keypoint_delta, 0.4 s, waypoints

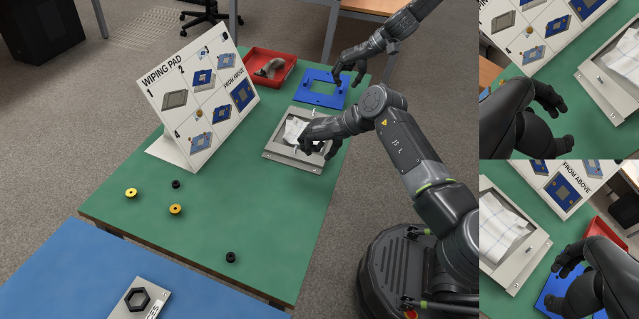R 347 587 937, 0 100 0, -96 0 27, 30, tips 15 24 125, 24 69 125, 6 69 126, -10 40 66, -22 39 59. L 203 588 612, 0 100 0, 85 0 -53, 31, tips 15 -24 124, 24 -70 125, 6 -70 125, -10 -41 66, -22 -39 60. Base. Camera 720, 0 71 71, 100 0 0

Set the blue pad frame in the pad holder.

R501499497505499500496499503t500499500i500500500m500500500r500500500l501500499 L502499497503500499495500504t500501500i500499500m500500500r500500500l500500500 B528465498
